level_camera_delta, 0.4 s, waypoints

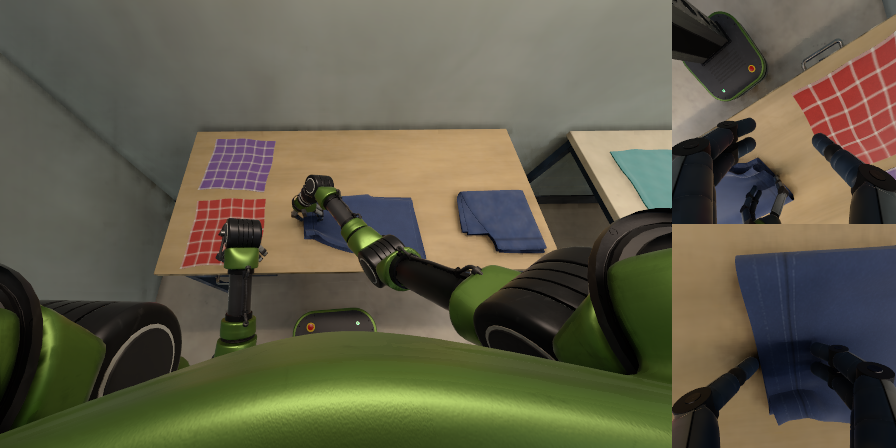R -109 892 444, 7 100 1, 99 -7 7, 56, tips 0 -37 146, 12 36 147, -12 36 147. L -276 748 261, 0 100 0, -81 0 59, 61, tips 0 40 146, 12 -38 147, -12 -38 146. Base. Camera 1741, 0 91 42, 100 0 0

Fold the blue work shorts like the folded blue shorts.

R501512500500500500501t500500500i500500500m500500500 L500500500500500500499t500500499i500500499m500500500 B500500500
